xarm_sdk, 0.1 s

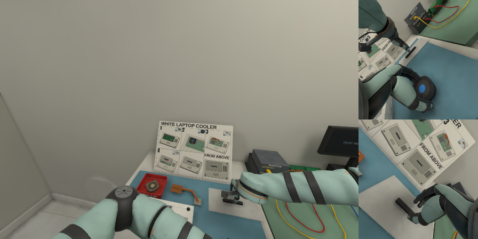R 560 -186 48, 1 0 -100, 99 -14 1, 24, tips 13 21 104, 18 58 105, 3 57 105. L 354 -125 31, 0 0 -100, -99 13 0, 55, tips 13 -5 104, 18 -73 105, 3 -73 105. Base. Camera 168 6 541, 93 8 -35, 8 -100 -1
right.set_servo_cartesian([560.3, -185.9, 48.1, 179.2, -0.1, 82.2])
right.set_gripper_position(249)
right.move_thumb(12.7, 21.4, 104.4)
right.move_index(18.0, 57.7, 105.4)
right.move_middle(2.9, 57.5, 104.8)
left.set_servo_cartesian([353.5, -125.3, 31.5, -180.0, 0.0, -97.7])
left.set_gripper_position(585)
left.move_thumb(12.9, -5.0, 104.4)
left.move_index(17.6, -72.9, 105.3)
left.move_middle(3.1, -73.2, 105.4)
base.move(0.0, 0.0, 0.0)

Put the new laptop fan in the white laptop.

right.set_servo_cartesian([560.3, -186.0, 48.1, 179.2, 0.0, 82.2])
right.set_gripper_position(248)
right.move_thumb(12.9, 21.3, 104.5)
right.move_index(18.0, 58.0, 105.4)
right.move_middle(3.0, 58.1, 104.8)
left.set_servo_cartesian([353.6, -125.4, 31.5, -180.0, 0.0, -97.7])
left.set_gripper_position(404)
left.move_thumb(12.9, -9.5, 104.4)
left.move_index(17.6, -68.6, 105.3)
left.move_middle(3.1, -71.1, 105.5)
base.move(0.1, 0.0, 0.0)
